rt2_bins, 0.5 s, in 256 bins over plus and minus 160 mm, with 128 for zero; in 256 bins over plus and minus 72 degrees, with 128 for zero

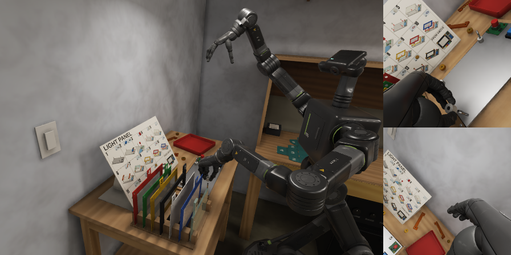R 519 -161 574, 0 0 -100, 100 0 0, 96, tips 15 -12 123, 21 106 124, 4 106 125, -13 107 122, -28 104 102. L 521 132 85, 0 0 -100, -86 50 0, 9, tips 15 -34 124, 24 -58 125, 6 -58 125, -10 -43 56, -22 -42 51. Base. Camera 531 960 656, 9 -92 -37, -99 -12 6

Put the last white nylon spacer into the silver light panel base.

0 128 128 128 128 128 128 0 128 128 128 128 128 128 128 128 128 128 128 128 128 128 128 127 127 119 128 126 128 255 128 128 128 128 128 128 128 128 128 128 128 128 128 128 128 128 128 128
